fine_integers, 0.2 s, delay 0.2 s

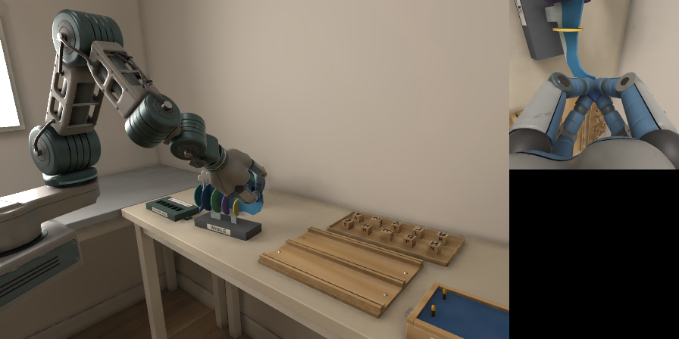R 419 -407 136, 74 -21 -64, 24 -81 54, 2, tips 0 -10 157, 10 0 157, 0 11 156, -11 0 156. Base. Camera -316 -695 383, 91 35 -24, 35 -94 -6
41869,-40685,13630,24358,6215,10273,241,0,-992,15664,1000,0,15671,0,1149,15617,-1150,0,15615,0,0,0

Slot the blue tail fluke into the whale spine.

42142,-40751,12923,24611,6189,10014,53,0,1605,13902,-2698,-200,12457,-100,-2452,12813,2451,-200,12815,-3,0,-4
